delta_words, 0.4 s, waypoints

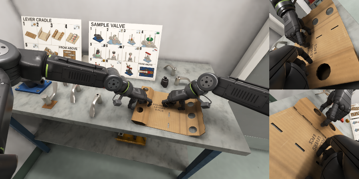R 178 467 362, -1 100 1, -97 -1 25, 29, tips 13 11 91, 13 68 91, 5 36 62, -8 34 55, -18 33 50. L 25 449 357, 6 100 2, -98 6 -17, 42, tips 13 -3 97, 14 -79 98, 5 -37 62, -9 -34 55, -18 -33 50. Base. Camera 1348, 0 69 73, 100 0 0

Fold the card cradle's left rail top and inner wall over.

R right 1 down 10 near 1 tipaway 0 open 5t504496500i499503502m500500500r500500500l500500499 L left 2 down 4 away 2 tipleft 1 close 15t500500500i499509500m500500500l500500500 B500500500
